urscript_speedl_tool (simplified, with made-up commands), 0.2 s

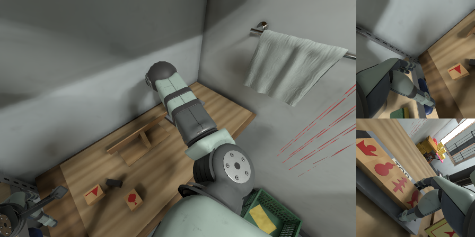R -12 564 544, 1 100 1, 71 0 -70, 73, tips 13 -4 105, 20 82 105, 5 82 105, -8 35 53. L -336 410 55, 1 100 0, 86 -1 -52, 81, tips 13 10 103, 18 -89 104, 3 -89 105, -11 -90 102. Base. Head -59 49. Camera 1467, 0 75 66, 100 0 0

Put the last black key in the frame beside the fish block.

right: speedl(in_tool([0.000, -0.003, -0.039, 0.00, 0.00, 0.00]), a=5)
right: rq_move(24)
right: set_thumb([0.000, 0.000, 0.000])
right: set_index([0.000, 0.000, 0.000])
right: set_middle([0.000, 0.000, 0.000])
right: set_ring([0.000, -0.003, 0.006])
left: speedl(in_tool([0.000, 0.000, 0.000, 0.00, 0.00, 0.00]), a=5)
left: rq_move(0)
left: set_thumb([0.000, 0.000, 0.000])
left: set_index([0.000, 0.000, 0.000])
left: set_middle([0.000, 0.000, 0.000])
left: set_ring([0.000, 0.000, 0.000])
set_base([0.000, 0.000, 0.00])
set_head([0.00, 0.00])
